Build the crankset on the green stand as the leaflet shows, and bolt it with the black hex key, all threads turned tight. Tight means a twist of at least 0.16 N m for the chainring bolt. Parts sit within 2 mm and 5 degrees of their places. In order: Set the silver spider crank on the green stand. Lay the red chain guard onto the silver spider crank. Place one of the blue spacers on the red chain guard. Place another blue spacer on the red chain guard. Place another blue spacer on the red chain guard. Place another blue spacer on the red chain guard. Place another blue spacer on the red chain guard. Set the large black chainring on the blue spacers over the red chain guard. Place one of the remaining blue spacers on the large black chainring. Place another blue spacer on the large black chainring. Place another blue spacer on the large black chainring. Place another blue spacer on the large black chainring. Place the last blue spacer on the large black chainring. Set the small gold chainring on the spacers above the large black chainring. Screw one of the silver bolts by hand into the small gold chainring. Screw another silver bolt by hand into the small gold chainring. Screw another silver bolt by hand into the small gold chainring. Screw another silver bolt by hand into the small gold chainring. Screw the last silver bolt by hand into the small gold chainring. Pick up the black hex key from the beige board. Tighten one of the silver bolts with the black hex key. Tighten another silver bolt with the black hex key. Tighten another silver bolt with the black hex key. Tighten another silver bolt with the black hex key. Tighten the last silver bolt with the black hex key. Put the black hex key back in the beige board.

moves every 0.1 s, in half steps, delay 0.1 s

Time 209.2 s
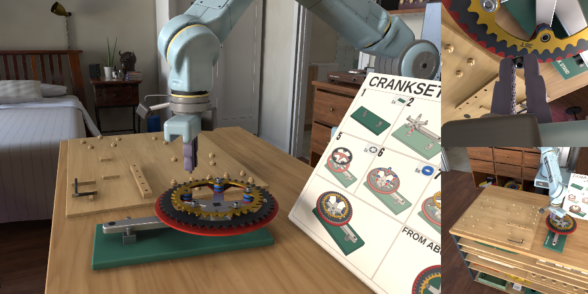C517 R484555403501600500496500400009e527464457

R494506475500442500500
R496518482499456498500
R498526489500472500497
R499520494500486500497
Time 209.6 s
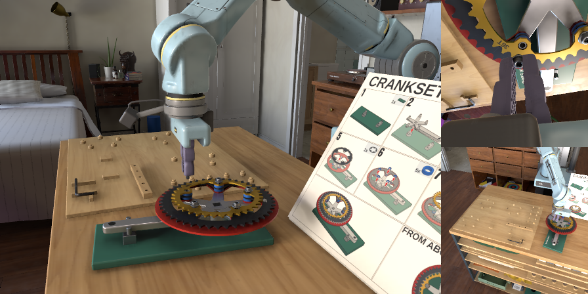C517 R483557398502600500536499407008e525469455

R501506497500496500497
hold
hold
hold
R499504498
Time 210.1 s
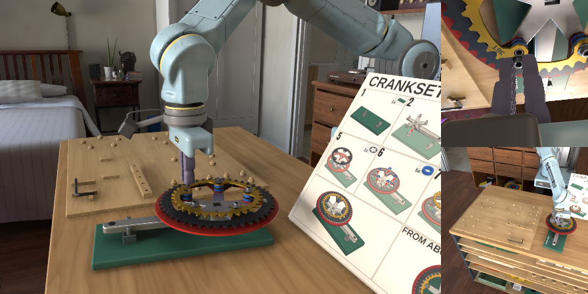C517 R483559397502600500539500408008e525469454

R499508498
R499512498
R500512500
hold
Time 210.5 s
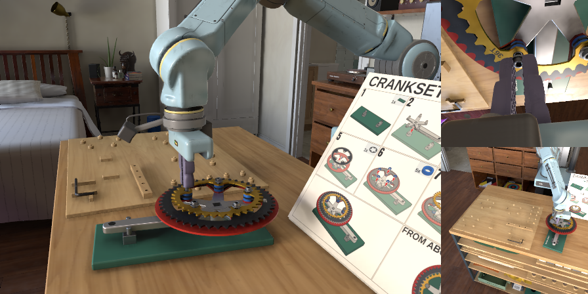C517 R482561397502600500539500408008e524471454

hold
hold
R502502499500522500500
R502502499500550500500
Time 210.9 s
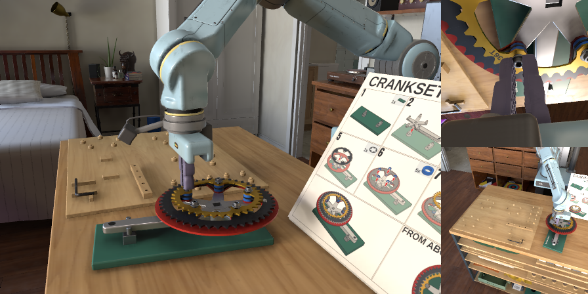C517 R482561397502600500533500406008e524471453

R503502501500576500500
R503502498500592500500
R503502498500598500500
R503502498500600500500
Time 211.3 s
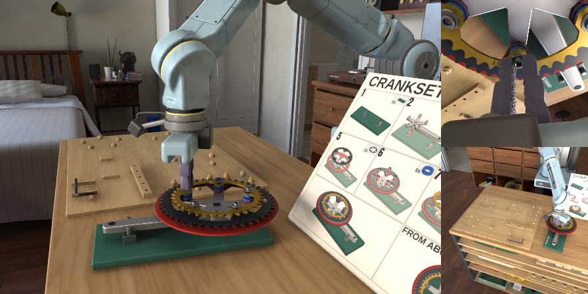C517 R483561397502600500470500405008e527468450

R502502496500602500500
R501502497500602500500
R501502497500602500500
R500502496500600500500
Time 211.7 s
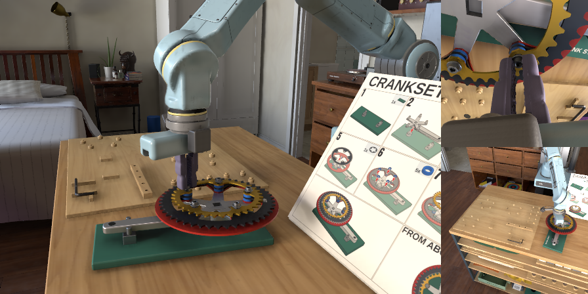C517 R484561396501600499412500452008e530465446

R500502496501600502500
R498502497501600502500
R498502497500602500500
R496502498500600500500
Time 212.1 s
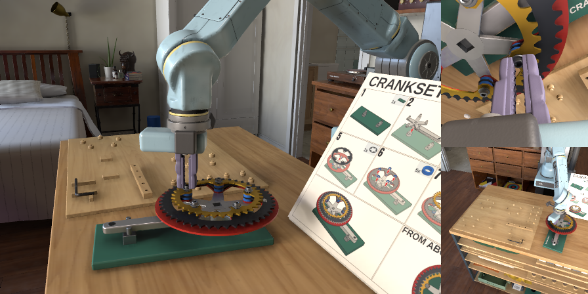C517 R483561396500600499404500526008e534464440

R496502498502600499500
R496502498502602499500
R494502499500602500500
R496502500501600502500
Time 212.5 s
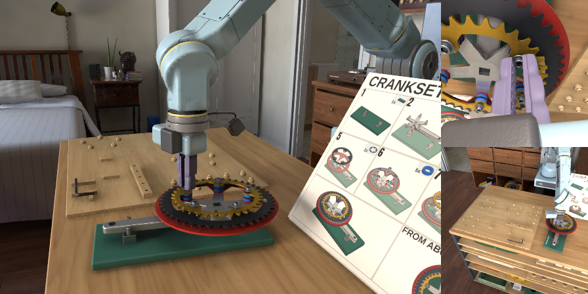C517 R483561395500600500448500585008e538464433

R496502500501602502500
R496502500500602500500
R497502502500600500500
R497502502500600500500
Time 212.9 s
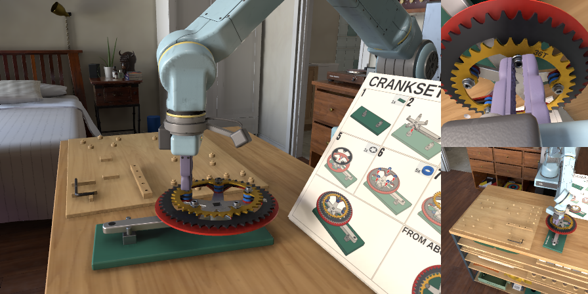C517 R482561395499600501522500597008e543465427

R497502502502600499500
R498502504502600499500
R498502504500600500500
R498502504500598500500
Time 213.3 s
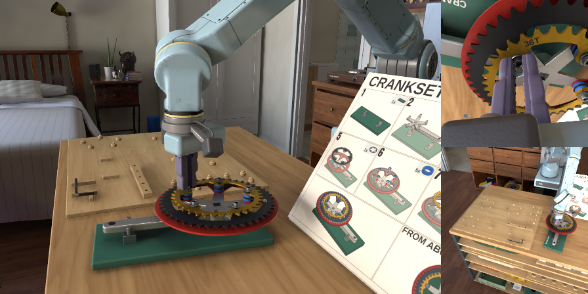C517 R482561396500600502583499555008e546467420

R499502503500600500500
R499502503500602500500
R500502504500600500500
R502502503500600500500
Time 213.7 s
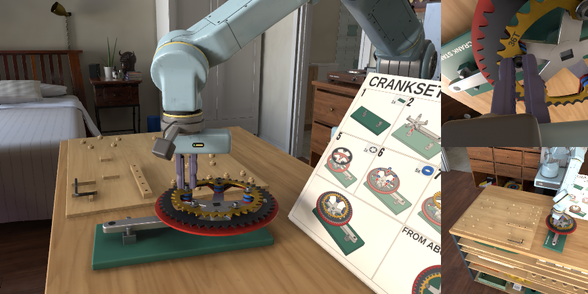C517 R481561396501600501599499483008e550471415

R502502503500602500500
R503502501500600500500
R503502501500598500500
R503502501500600500500
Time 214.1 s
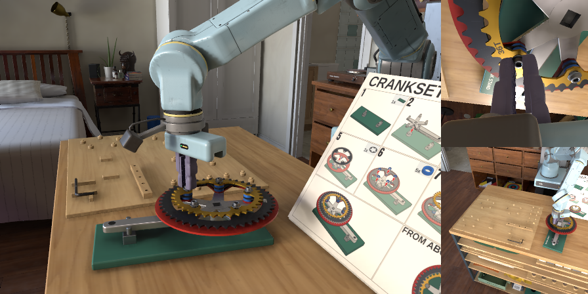C517 R482561397502600500552499414008e554475409

R504502500500602500500
R504502500501598502500
R503502498501582502500
R502502499500562500500e516532476
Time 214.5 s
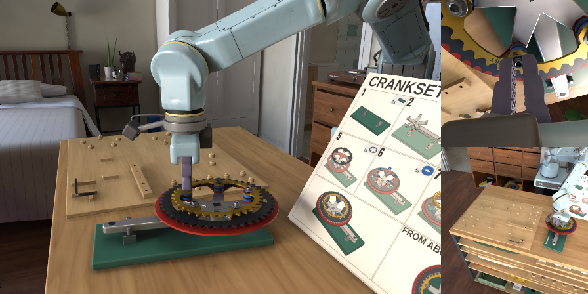C517 R482561397501600500493500400008e558480404

R502502499500532500500
hold
R500502500500500500500
hold
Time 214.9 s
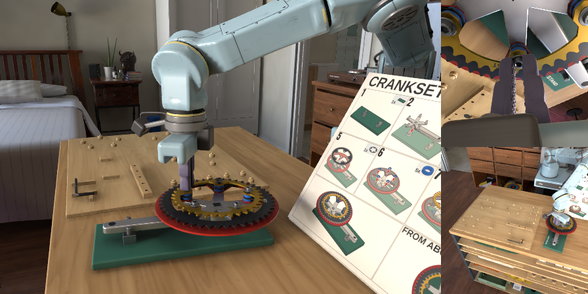C517 R483561397501600499478499402008e559483401

R500502500500500500510
hold
hold
hold
R500500500
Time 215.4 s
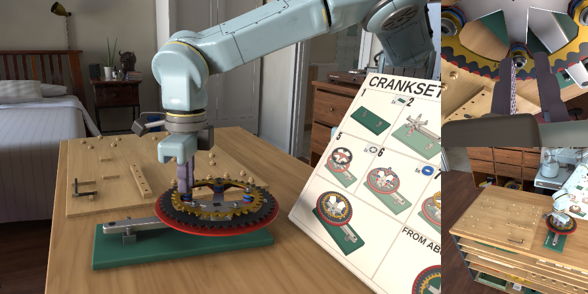C517 R483561397501600499478500402018e559483401

R501498502e502504496
R500492504e507506493
R500482504e507504493
R498474504500496500500e506496499
R491474505499476503500
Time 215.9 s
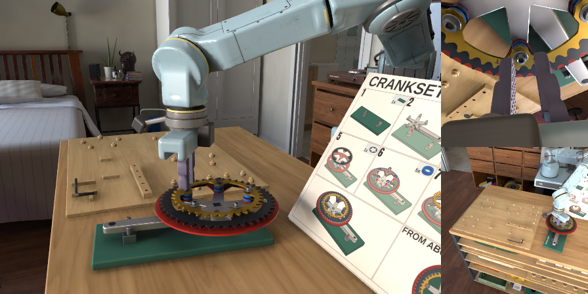C517 R483559398501600499479499402018e561483400

R482480509499450506500
R471492518500428507500
R464504522501412509492
R461508521502404511500
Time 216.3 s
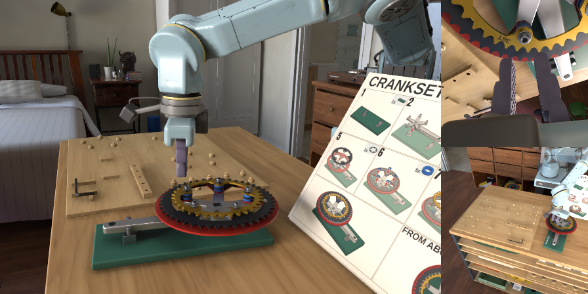C517 R477556401496600498529499404015e556478406

R461508521502402511500
R461510521505402511500
R461512524507400512500
R461510521508400514500
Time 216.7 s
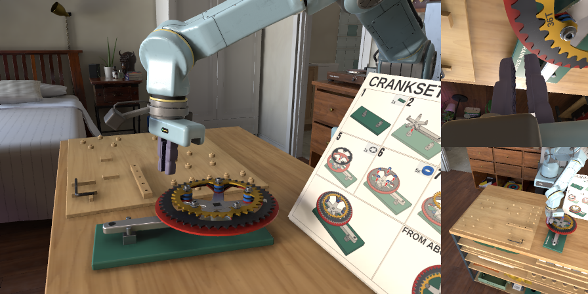C517 R469558406490599497586507449010e549474414

R461510521508402514500
R461510521511402514500
R460510522512402516500
R461510521515404517500
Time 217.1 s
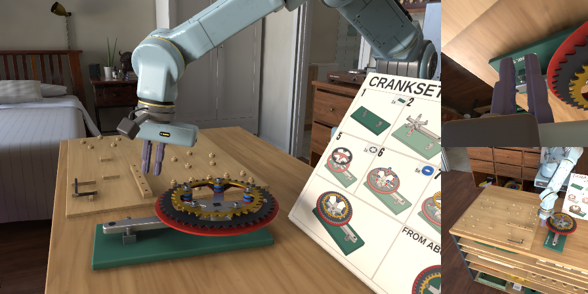C517 R461560410483598495598517512010e541471423

R461510521518406517500
R460510520518404517500
R461510521520404518500
R461510521521404520500
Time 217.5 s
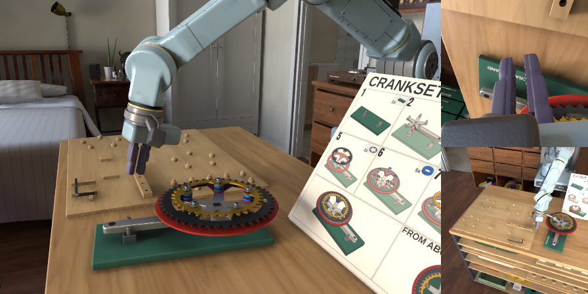C517 R453563415476597492562522575010e534471433

R463510520523404519500
R461510521526406519500
R461510521527408521500
R463510520527410521500
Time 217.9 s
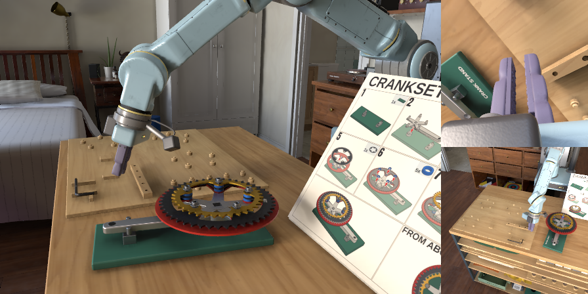C517 R445565419469594490494509599010e527473444

R461510521528406523500
R461510521531408523500
R461510521534410524500
R463512520534410524500
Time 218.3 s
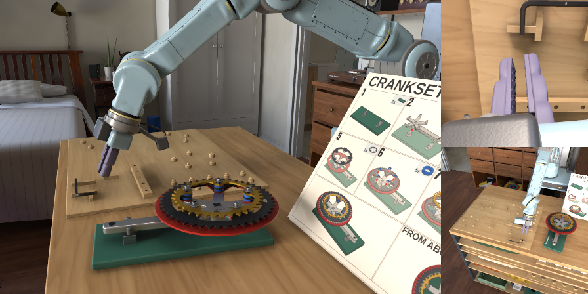C517 R437567424462591486432483571010e521478454

R464510522532414522500
R468510520532422522500
R470510516531428521500
R473512514528438518500
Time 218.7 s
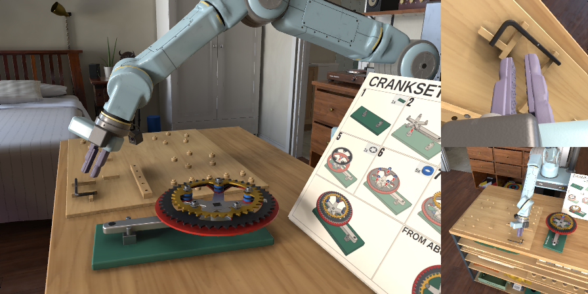C517 R429569428457589483410459512010e516484463

R478514514522450517500
R483518510517460513500
R488522507514470508500
R493514504508486505500
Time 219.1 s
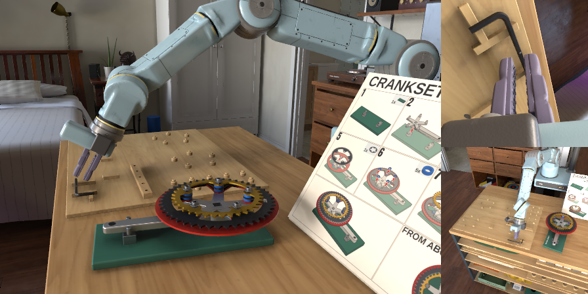C517 R425573431454587481417451473010e514489467

R498506501
hold
hold
R500500500500500500500
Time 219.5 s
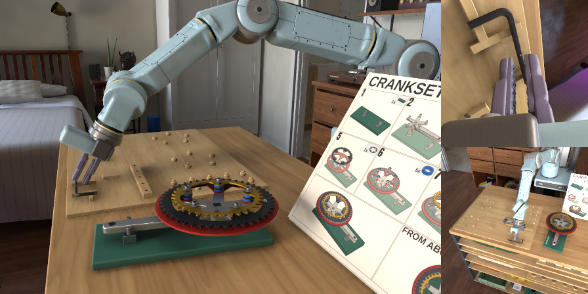C517 R424574431454587481419450469010e514490467

hold
hold
R495508496
R490516492500498500500
R489520493
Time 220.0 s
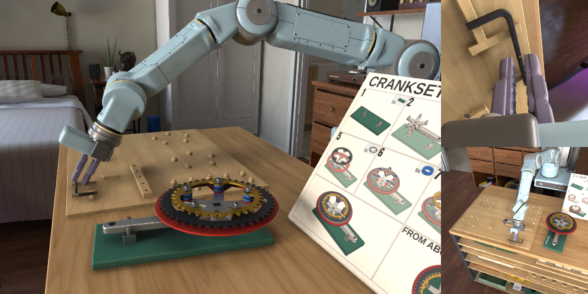C517 R423577430454587481419450468010e513492467

R491514496
R495508496
hold
R500500500
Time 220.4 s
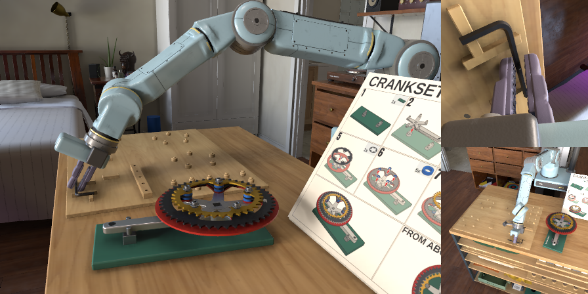C517 R422578430454587481419450468010e512496466

R500500500500500500490
hold
hold
hold
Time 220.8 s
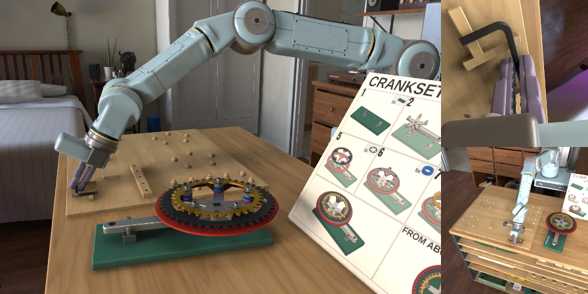C517 R422578430454587481419450468004e512495466

hold
hold
R500486500
R503474501500504500500
R519466505500522500500
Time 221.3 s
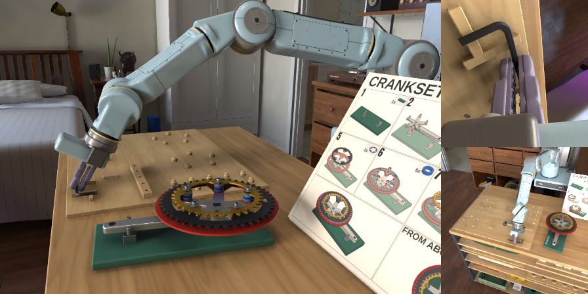C517 R422576430454587481419450468004e513493466

R540470508500544500500
R554476511500558500500
R560488517502566499500
R564496520502572499500
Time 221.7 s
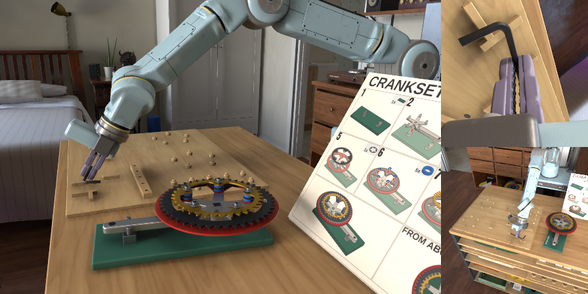C517 R431571432450587497413450498004e522478450

R574496518503582501500
R584496519503590501500e568496381
R586500518502590499500e560510400
R580504519502584499500e547516427
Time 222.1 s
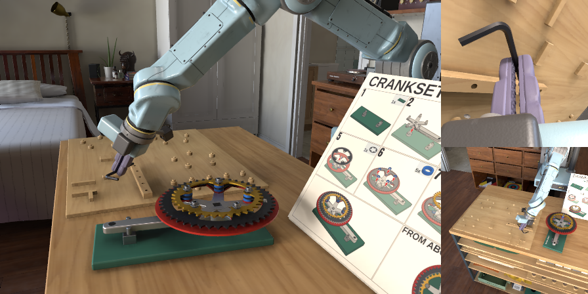C517 R447570436458587527428450548004e535476428

R573508516502574499500
R561510512502562499500
R546520509502546499500
R534526505501532497500
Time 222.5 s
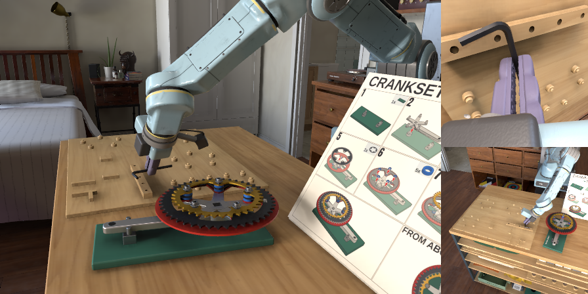C517 R462571439476586545461450577004e540480419

R517516501501518497500
R506506501
hold
hold
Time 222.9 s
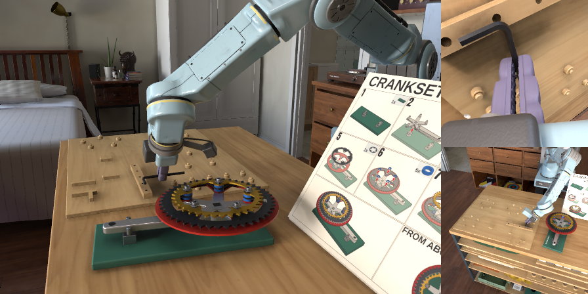C517 R465574439483586547469450581004e540482418

hold
R499506498
R500512496498500501500
R499512498
R500506500
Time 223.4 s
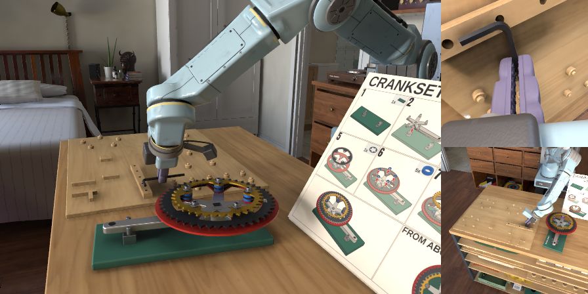C517 R465576439482587547469450581004e540483418

hold
hold
R500502500500500500510
R500502500500500500504
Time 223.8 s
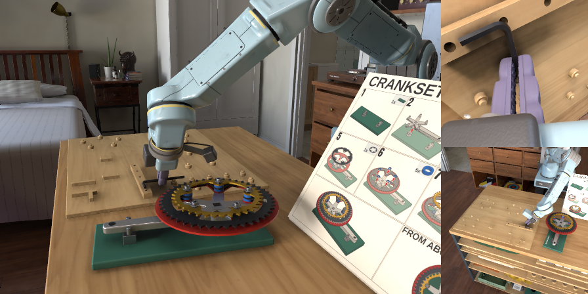C517 R465576439482587547469450581004e540483418

hold
hold
R502498499
R501492494
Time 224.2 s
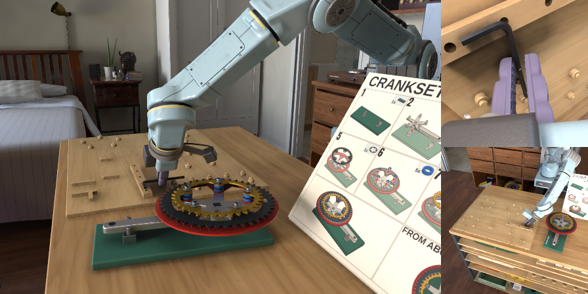C517 R465576439482587547469450581010e540483418

R504486491
R504486491492500498500
R504488495482500494500
R501492502467500488500
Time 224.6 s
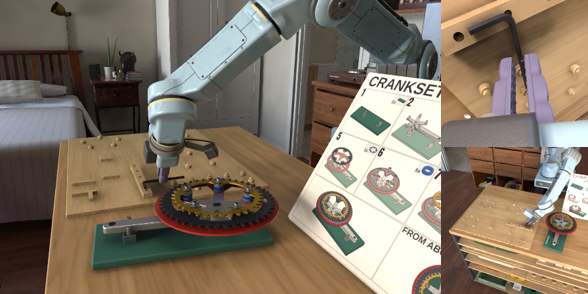C517 R466574437485591538468459585010e539479420

R499496506453500482500
R497496507448500480500
R496496505447500479500
R498496504447500479500
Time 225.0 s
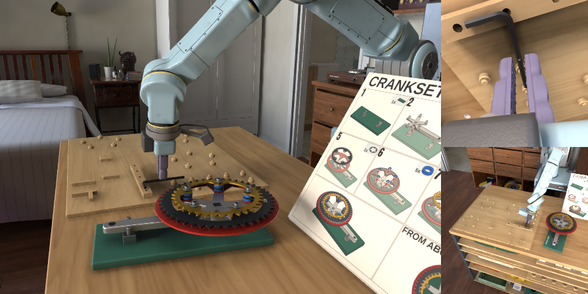C517 R466573438497600507465493593010e529470443

R499498506448500480500
R499496506456500485500
R498498504467500488500
R498500501481500493500
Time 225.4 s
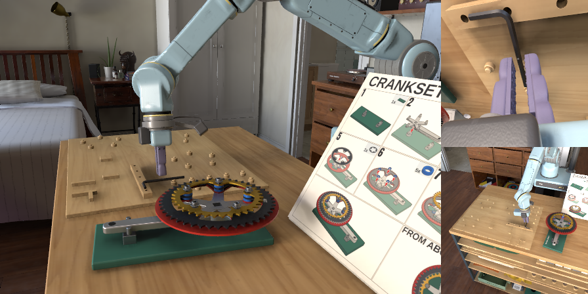C517 R465573439509596474466528590010e522470463

hold
hold
hold
hold
R502510496
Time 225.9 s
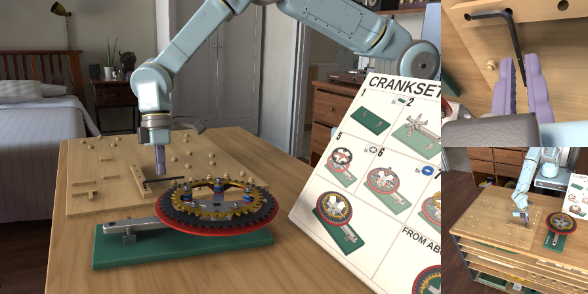C517 R465573439509596473466529590010e521470465

R503518493
R503520493
R502514496
R502508499
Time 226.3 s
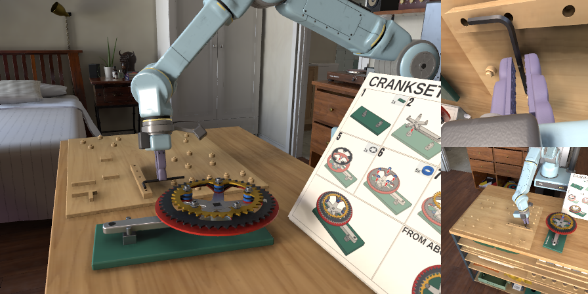C517 R466576438509596473466529590010e520473464

hold
hold
R498500501500502500490
hold
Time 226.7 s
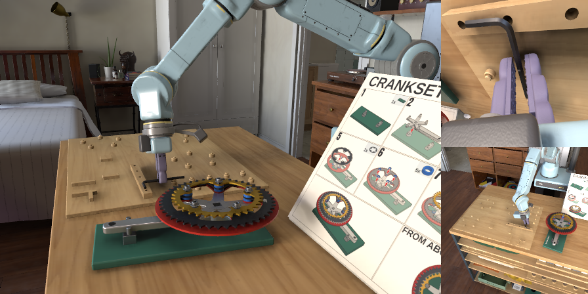C517 R466577438509596473466529590010e520473464

R500500500500500500500
hold
hold
hold
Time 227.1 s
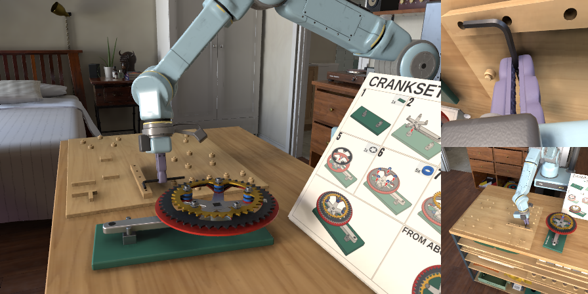C517 R466577438509596473467529590004e520473464

R500476500
R502454499
R512450493512500504500
R526464482523502507500
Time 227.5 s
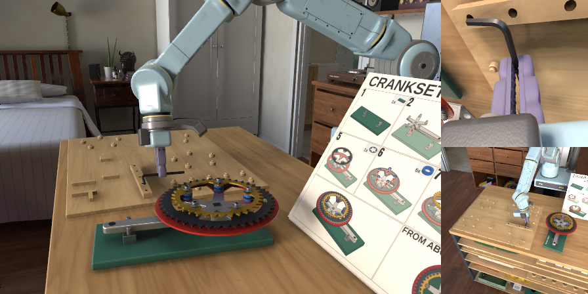C517 R467569437508597476466525591004e524467462

R538470470535502511500
R547474466544502515500
R552476463548502517500e578472382
R552476463550504516500e577482392
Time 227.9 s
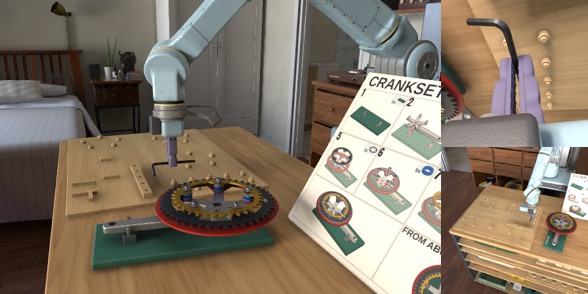C517 R475564431500600501467499594004e537459441

R551476464550504516500e575496397
R551476461550502516500
R554476462552502515500
R554476462552504515500
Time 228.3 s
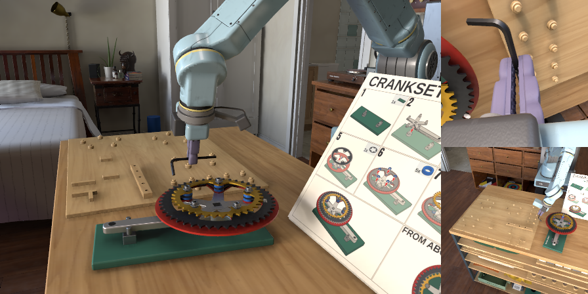C517 R486559424489593536471462588004e554460419

R554476462550504516500
R551474461550504516500
R546476465546502514500
R544480468542502512500
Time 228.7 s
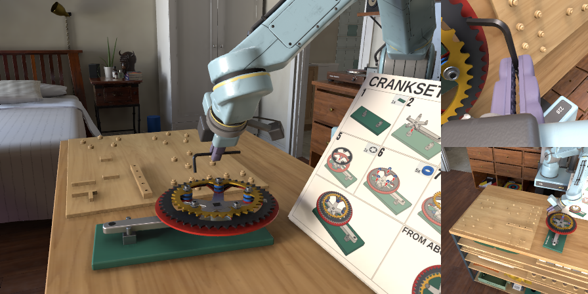C517 R498552415480570569480428567004e570469402

R540486473536502509500
R532494476529502508500
R523504481523502507500
R518510487518502506500
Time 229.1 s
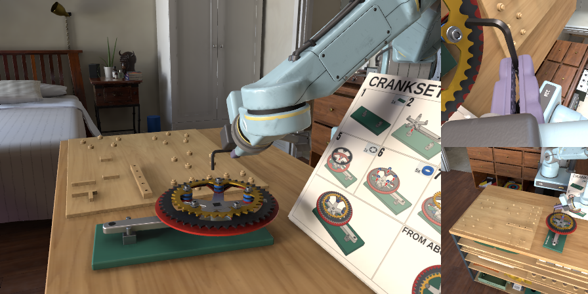C517 R504550410477553582485415551004e579479394

hold
R503504498504500500500
hold
hold
